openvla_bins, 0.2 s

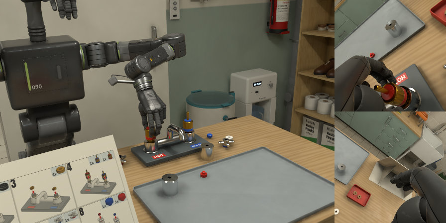R -280 -276 966, 3 94 34, 47 28 -84, 96, tips 15 -12 123, 21 106 124, 4 106 125, -13 107 122, -28 104 102. L -59 65 1172, 3 94 34, -49 -29 82, 38, tips 15 -20 125, 24 -73 125, 6 -73 125, -10 -41 65, -22 -40 58. Camera 1402, -4 -94 -34

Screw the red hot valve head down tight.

128 128 128 128 128 128 255 128 128 128 128 128 128 128 128 128 128 128 128 128 128 128 128 128 128 126 53 99 102 128 128 128 128 128 128 128 128 128 128 129 129 129 128 129
